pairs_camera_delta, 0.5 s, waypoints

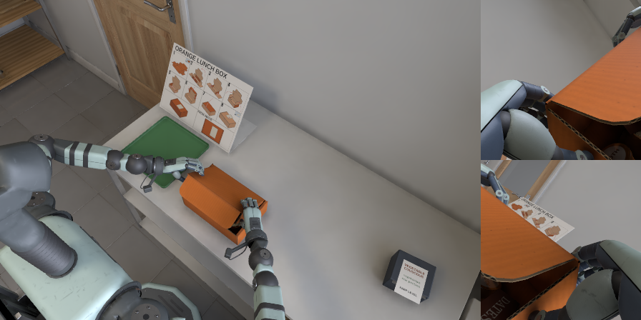R 8 169 1132, -26 -9 96, 8 -99 -8, 49, tips 13 8 104, 18 70 105, 3 70 105, -10 70 102. L -158 61 1204, 65 53 54, -75 56 36, 49, tips 13 -8 105, 18 -70 105, 3 -70 105, -11 -70 102. Base. Camera 1166, 0 -57 -82

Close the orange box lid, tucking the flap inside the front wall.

R: position x=+14 y=+5 z=-14 rotation rx=-1.1 ry=+0.3 rz=+0.6 grip=+9 thumb thumb_x=+1 thumb_y=-6 thumb_z=+0 index index_x=+0 index_y=+4 index_z=+0 middle middle_x=+0 middle_y=+6 middle_z=+0 ring ring_x=+0 ring_y=+6 ring_z=+0 | L: position x=+1 y=+1 z=+0 grip=-18 thumb thumb_x=+0 thumb_y=-8 thumb_z=-1 index index_x=-1 index_y=+2 index_z=+0 middle middle_x=+0 middle_y=+1 middle_z=+0 ring ring_x=+0 ring_y=+5 ring_z=+0 | base forward=+0 left=+0 turn_left=+0.0
